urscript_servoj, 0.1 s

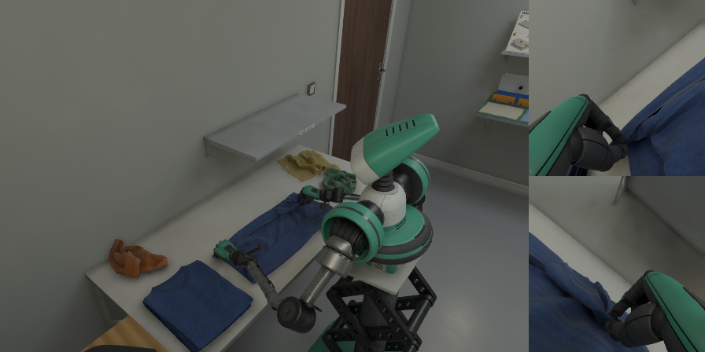R joints 0 42 -18 115 -9 -30 48, 532 -223 38, 56 6 -83, 82 11 56, 0, tips 15 36 125, 17 51 126, 6 45 62, -10 43 56, -22 42 51. L joints 9 50 -20 103 9 -23 42, 572 290 29, 51 -7 -86, -85 12 -52, 0, tips 14 -37 125, 17 -51 125, 6 -45 63, -10 -43 56, -22 -42 51. Torso joints 259. Base. Camera -347 1074 1170, 55 -64 -53, -77 -64 -2
servoj([-0.0023, 0.7280, -0.3126, 2.0132, -0.1576, -0.5309, 0.8418]) # right
rq_move(255) # right
set_thumb([0.015, 0.036, 0.125]) # right
set_index([0.017, 0.051, 0.126]) # right
set_middle([0.006, 0.045, 0.062]) # right
set_ring([-0.010, 0.043, 0.056]) # right
set_little([-0.022, 0.042, 0.051]) # right
servoj([0.1566, 0.8813, -0.3568, 1.8057, 0.1594, -0.4063, 0.7389]) # left
rq_move(255) # left
set_thumb([0.014, -0.037, 0.125]) # left
set_index([0.017, -0.051, 0.125]) # left
set_middle([0.006, -0.045, 0.063]) # left
set_ring([-0.010, -0.043, 0.056]) # left
set_little([-0.022, -0.042, 0.051]) # left
set_torso([0.259])
set_base([0.000, 0.000, 0.0000])

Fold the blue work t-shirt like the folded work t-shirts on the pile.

servoj([-0.0242, 0.7136, -0.3046, 2.0129, -0.1848, -0.5166, 0.8452]) # right
set_thumb([0.017, 0.062, 0.115]) # right
set_index([0.022, 0.026, 0.114]) # right
set_ring([-0.010, 0.044, 0.056]) # right
set_little([-0.021, 0.041, 0.052]) # right
servoj([0.1410, 0.8730, -0.3459, 1.8042, 0.1474, -0.3940, 0.7424]) # left
set_thumb([0.017, -0.062, 0.115]) # left
set_index([0.021, -0.026, 0.114]) # left
set_middle([0.006, -0.044, 0.063]) # left
